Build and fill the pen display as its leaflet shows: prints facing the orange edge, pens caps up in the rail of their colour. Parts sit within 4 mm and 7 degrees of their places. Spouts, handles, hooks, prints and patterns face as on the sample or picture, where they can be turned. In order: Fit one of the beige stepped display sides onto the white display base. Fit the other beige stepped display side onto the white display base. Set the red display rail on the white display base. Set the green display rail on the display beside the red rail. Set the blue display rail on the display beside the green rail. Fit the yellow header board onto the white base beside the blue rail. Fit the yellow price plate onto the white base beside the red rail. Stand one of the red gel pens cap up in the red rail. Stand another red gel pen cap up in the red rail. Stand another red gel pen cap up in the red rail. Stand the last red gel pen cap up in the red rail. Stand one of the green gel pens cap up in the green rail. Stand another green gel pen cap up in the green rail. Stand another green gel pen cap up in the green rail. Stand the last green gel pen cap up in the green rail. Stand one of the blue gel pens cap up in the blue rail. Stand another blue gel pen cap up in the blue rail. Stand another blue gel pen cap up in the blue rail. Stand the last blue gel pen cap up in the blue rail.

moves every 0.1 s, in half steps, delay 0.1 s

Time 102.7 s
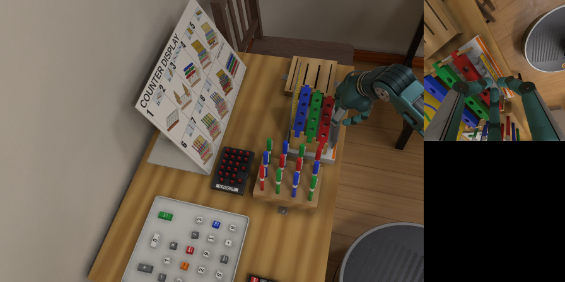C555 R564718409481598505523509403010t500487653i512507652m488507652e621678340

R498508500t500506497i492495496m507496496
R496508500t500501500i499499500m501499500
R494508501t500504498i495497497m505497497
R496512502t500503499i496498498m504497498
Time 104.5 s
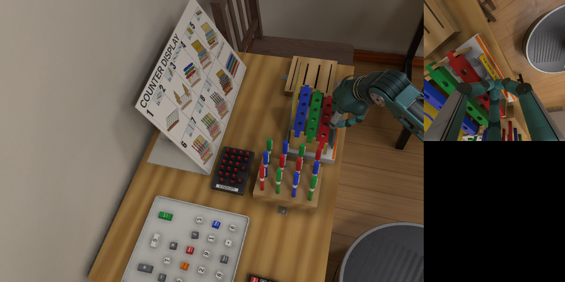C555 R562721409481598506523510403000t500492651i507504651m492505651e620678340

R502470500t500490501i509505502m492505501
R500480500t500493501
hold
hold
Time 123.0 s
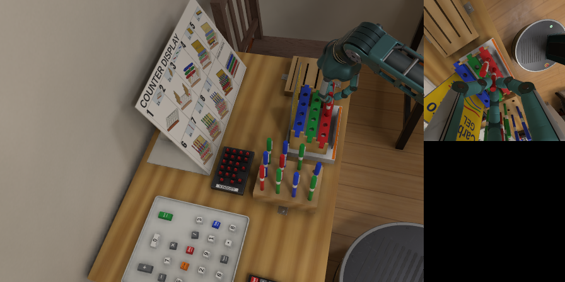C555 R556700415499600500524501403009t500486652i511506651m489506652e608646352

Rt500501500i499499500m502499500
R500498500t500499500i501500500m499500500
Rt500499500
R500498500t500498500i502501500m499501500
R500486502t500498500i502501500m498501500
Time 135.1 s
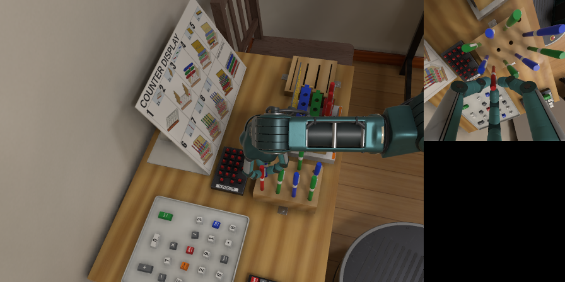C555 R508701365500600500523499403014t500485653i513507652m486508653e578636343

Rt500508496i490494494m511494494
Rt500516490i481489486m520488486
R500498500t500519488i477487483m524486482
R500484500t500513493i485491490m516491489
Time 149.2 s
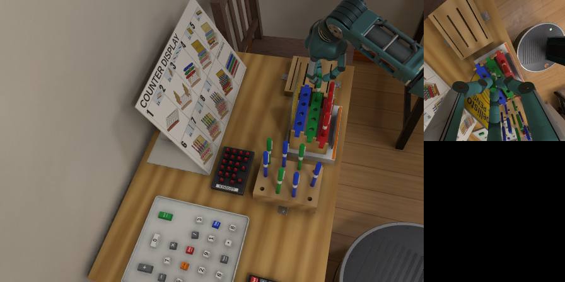C555 R550695426501600499524499403008t500487652i510506651m489506652e599642362

R500520500i498499499m506492495
Rt499505498m506493496
Ri499499499m506493496
Rm506493496
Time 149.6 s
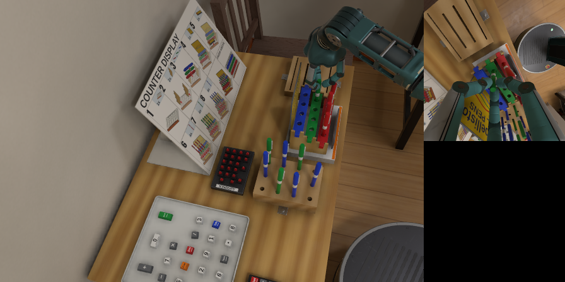C555 R551698426502600499524499403009t500486652i511506652m489506652e600642362

Rt499506497m506493496
Rt500505498m505495497
R500498500t500501499i499500500m502498499
Rt500499500i501500500m499500500
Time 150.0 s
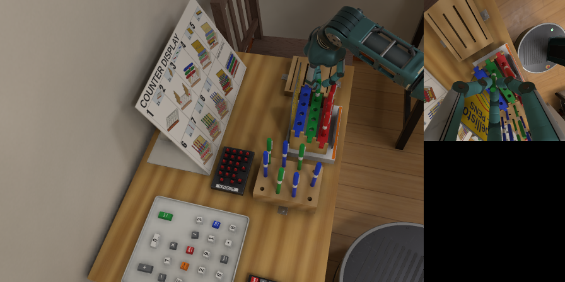C555 R550698426502600499524499403010t500486652i511506651m489507652e600642362

Rt500499500i501501500m499501500
R500496500t500498500i502501500m498501500
R500486500t500498500i503502500
R500474498t500498500i502501500m498501500
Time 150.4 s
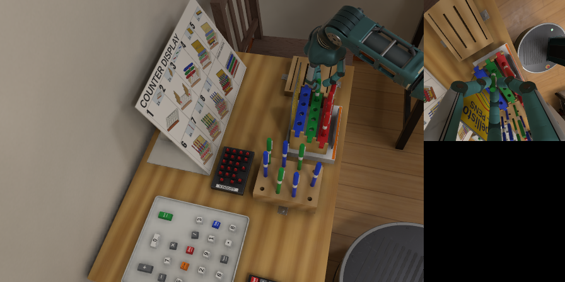C555 R551698426502600500524499403014t500484652i513507652m487508652e600642362

R497470490i502501500
R492474479t500499500i501501501m498501500
R485486456t500499500
R477496433i501501501
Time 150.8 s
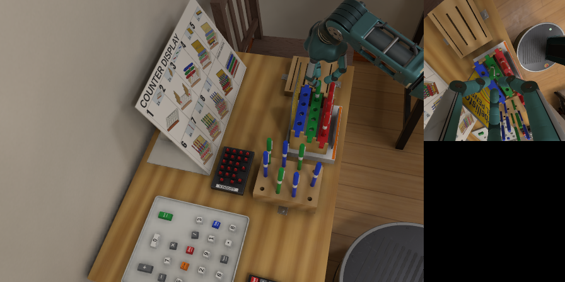C555 R549692423501600500524499403018t500482652i515509652m485509652e600642361

R473504415500502500500
R468502406
R466504402
R466502402
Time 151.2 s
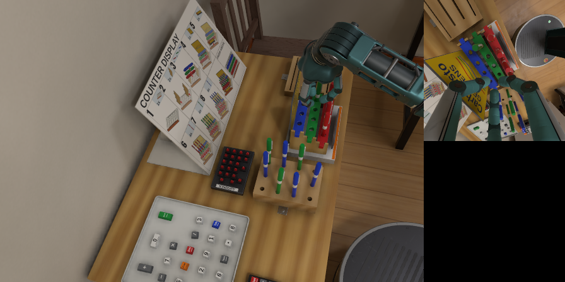C555 R542692403501600500523500403019t500482652i515509653m484509652e601644352

R468502402498500502500
R468504404
R473506417500502502500
R477508433
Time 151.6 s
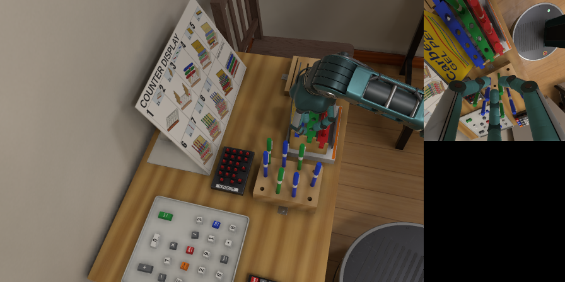C555 R536693386500600500523500403019t500482652i515509653m484509652e602645347

R486520458
R492530479
R497534494
R498530500
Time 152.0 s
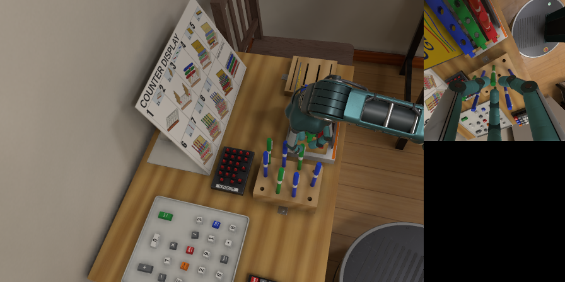C555 R533698378500600500522500402019t500482652i515509653m484509652e601645344

R500518502
hold
hold
R500504500t500503500i497498500m502499500
R500510500t500505500i495497500m504498500
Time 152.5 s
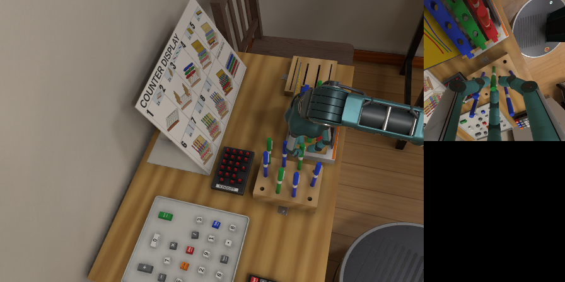C555 R533701378500600500522500402019t500482652i515509653m484509652e601645344

Rt500505500m504497500
Rt500505500i496498500m505497500
Rt500505497i493496496m507496496
R500498500t500515491i480488486m520488486
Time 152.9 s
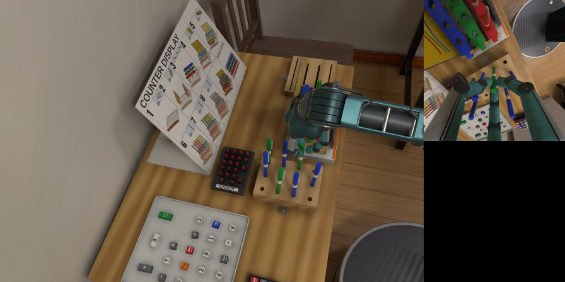C555 R533702378500600500522500403010t500487653i511506653m488507653e601645344

R502484500t500523484i470483475m529483475
R500464500t500522486i473484478m527484478
R500436500t500517491i479488485m522487485
R500414502t500518489i477487483m524486483
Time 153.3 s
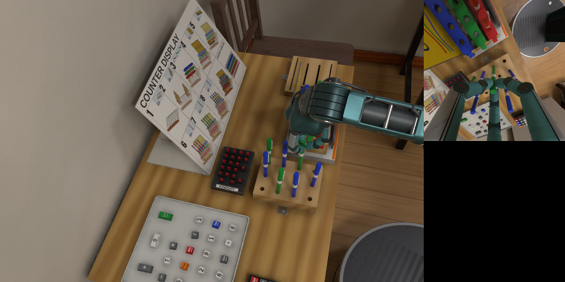C555 R533697378500600500522500402007t500488651i509505651m489506651e601645344

R500402502t500520488i475485481m526485481
R502406504t500523485i472484477m529483476
R508430519t500525483i470482474m531482473
R514458540t500526482i469482472m532481471
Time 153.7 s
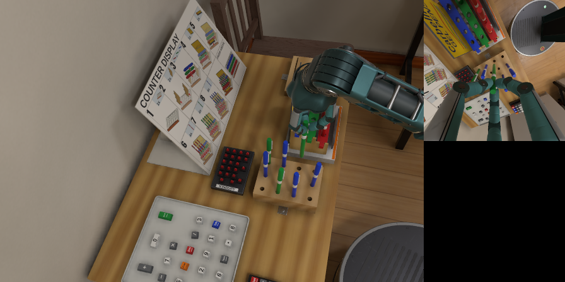C555 R534678379499600500522500403007t500488651i509505651m489506651e598644345

R525482567t500524485i471483476m530482475
R533494588498498500500t500519489i477487483m524486482
R537500603500498500500m525485482
R539500605
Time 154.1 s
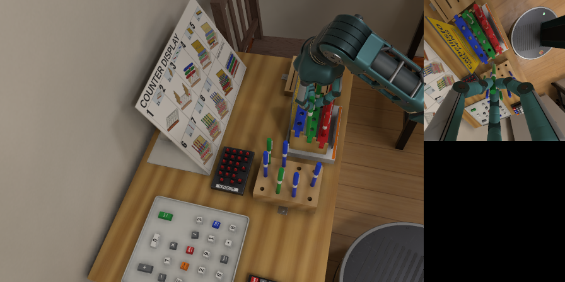C555 R540675396500600499523499403007t500488651i509505651m489506651e598644351

R537500603t500521488i475486481m526484480
R536500592t500523485i472484477m529483476
R527506571t500525483i470482474m532481472
R517514546t500526482i469482473m532481471
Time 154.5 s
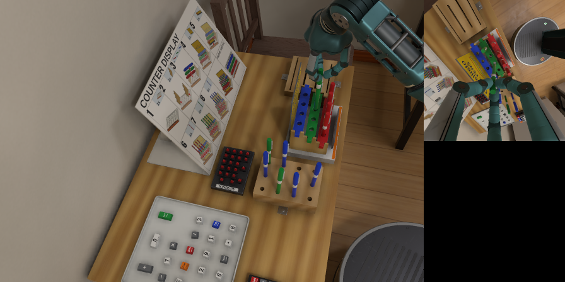C555 R547675413500600499523499403006t500488651i509505651m489506651e598643357

R508524523t500521487i474485480m527483478
R503530506t500519489i478487484m524485482
R500522498i477487483m524485481
R500508498m525485481
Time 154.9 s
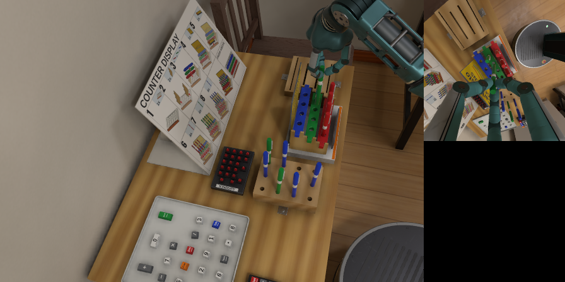C555 R549680418500600500523500403007t500488651i509505651m489506651e599642359

hold
hold
Rm524485482
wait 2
R500502502t500519489i478487484m524485482
R500504504
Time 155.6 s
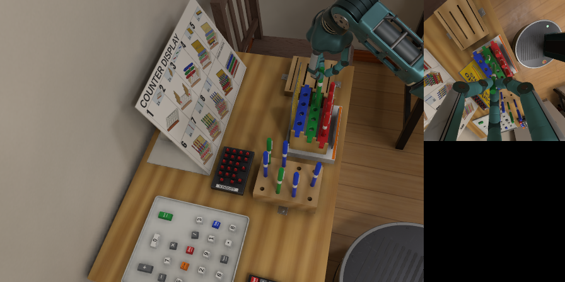C555 R549680418500600500523500403007t500488651i509505651m489506651e600643358

R500514504m524485482
R500522502m524485482
Rm524485482
R500506500m524485482
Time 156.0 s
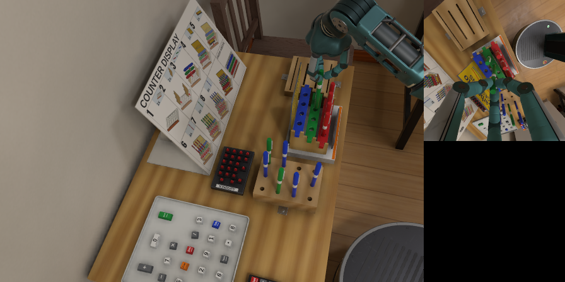C555 R549683418500600500523500403007t500488651i509505651m489506651e600643358

R500500500500498500500m524485482
Rm523485482
R500500500500500500500m523485482
Rm523484482
Rm524484482
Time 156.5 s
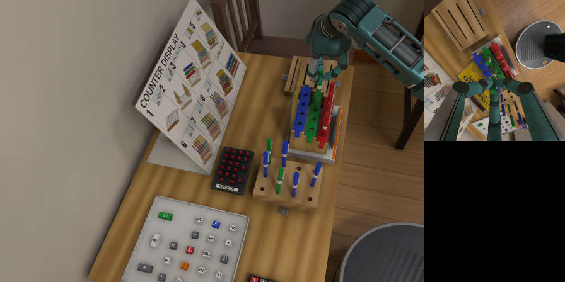C555 R549683418500600500524500403007t500488651i509505651m489506651e600643358

R500502500t500516490i481489487m521486484
R498512500500500498500t500513493i486491491m516488489
R498528500t500510495i489493494m513490492
R494546497500500496500t500508496i492495495m510491493
R494558497501498494500t500507497i493495496m508492494
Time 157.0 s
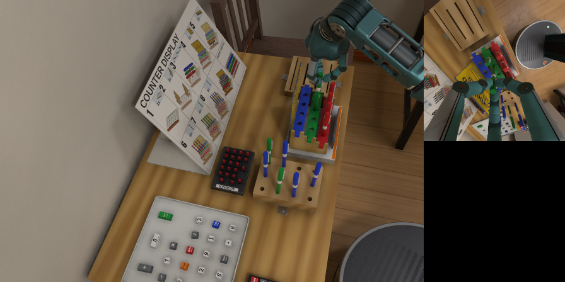C555 R548687418501600500524500403008t500487652i510506652m489506652e600643358

R496552498t500506497i495496497m507493495
R498538500500500498500t500505498i496497498m507494496
R500520500i496497498m506494496
Ri496497498m506494496
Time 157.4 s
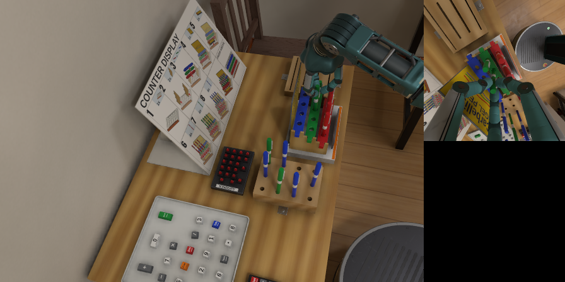C555 R548696418504600500524499403009t500487652i510506652m488507652e600643358

Ri496497498m506494496
Ri496497498m506494496
Rt500504498i497498498m504496497
R500498500t500501499i499499499m501498499
Rt500499500i501500500m499500500
Rt500499500i501501500
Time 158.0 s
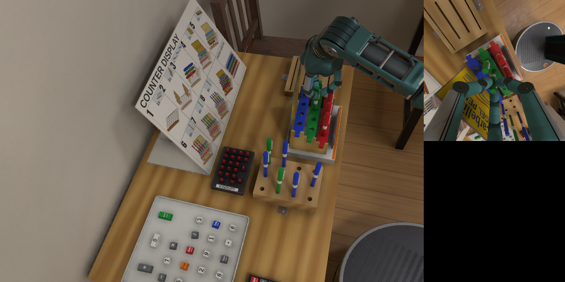C555 R548697418504600500524499403010t500487652i511506652m488507652e600643358

R500496500t500498500i502501500m499501500
R500484500t500498500i502501500m498501500
R500474498t500498500i502501500
R499470490t500498500i503502500
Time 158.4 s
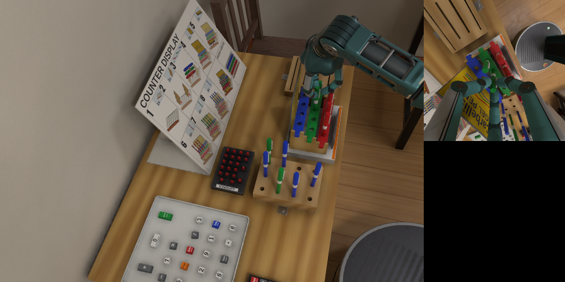C555 R548695418504600500524499403015t500484652i513507652m486508652e600643358

R497476474
R493488449
R490498425500500502500m499500500
R484504406
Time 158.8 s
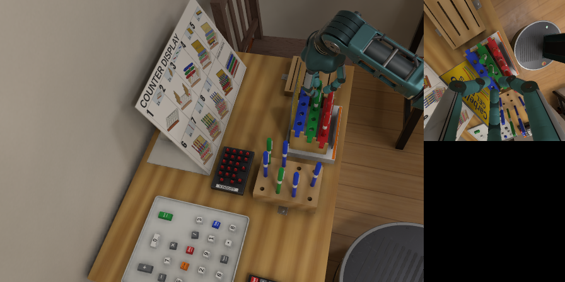C555 R547691410504600500524499403018t500482652i515509652m485509652e602644353

R477504399t500499500
R469506398498502502500
R460504401
R452506404
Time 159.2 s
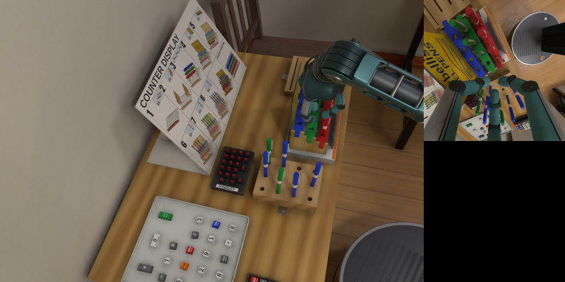C555 R542692393502600500524500403019t500482652i515509652m484509652e604645348

R443504409500500502500
R435504415
R430504422
R433506433498500502500
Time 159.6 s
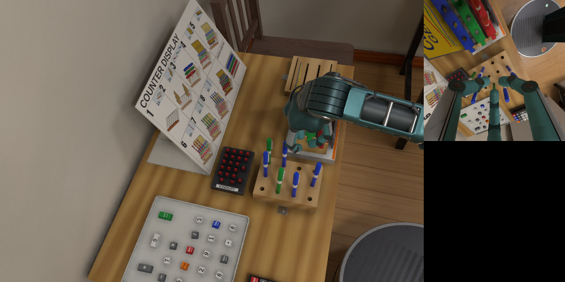C555 R529693372501600501523500403020t500481652i515509652m484509652e595643343

R443508446
R463518466
R482530484
R494536495
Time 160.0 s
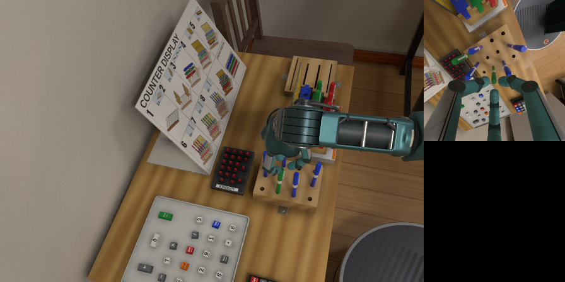C555 R519695362501600500523500403020t500481652i515509652m484509652e588641341

R498532500
R500518500
R500506500
Ri502501501
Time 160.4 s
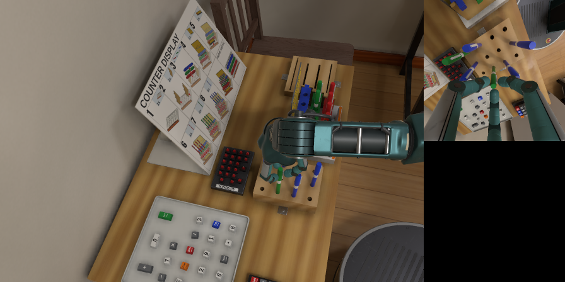C555 R518701362500600500523500403019t500481652i514508652m484509652e587641341

hold
Ri503502501
Ri504502502
Rt500502500i501500501m502499500
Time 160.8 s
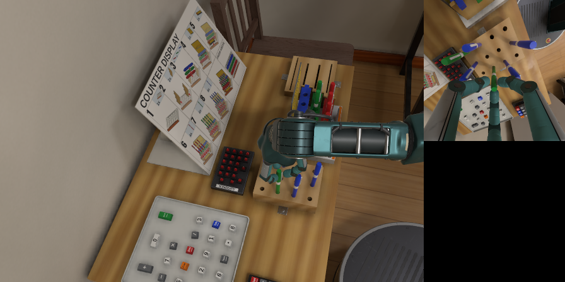C555 R518701362500600500523500403018t500481652i514508651m484509652e587641341

Rt500504500i498499501m504498500
R502502498i497498501
Rt500504500m504498500
Rt500504500i498499500m504498500
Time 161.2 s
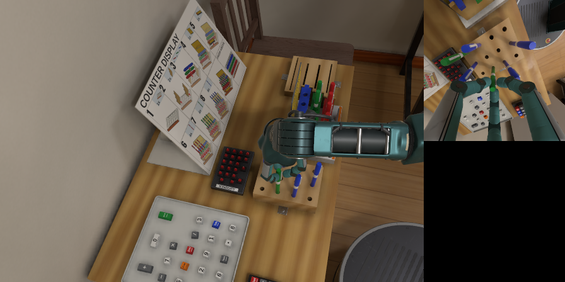C555 R518701362501600500523499403012t500485652i511507652m487507652e588641341

Rt500505498i493496496m508496496
R500498500t500516490i478487484m522487484
R500486500t500522485i472484477m528484477
R500470500t500517490i479488485m521488484
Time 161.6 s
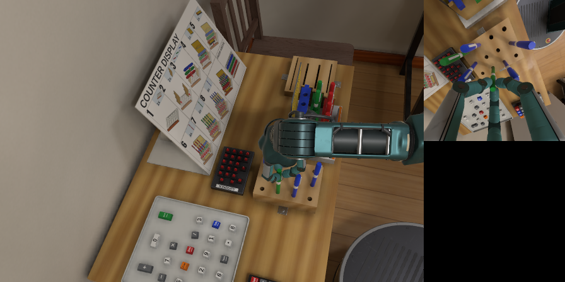C555 R518701361500600500523500403008t500487652i509505651m489506652e588641341

R500448500500502502500t500518490i478487484m523487483
R504434502t500519488i477487482m525486481
R517440514t500520488i476486482
R531456527t500523486i473484478m529483477
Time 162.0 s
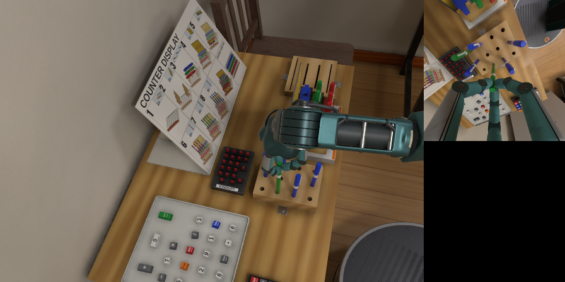C555 R518692361499600500522500403007t500487651i508505651m489506651e588641341

R552472544t500525484i470483474m532482473
R566476557t500520488i476486481m526485480
R573478568502498498500i477487482
R568476576
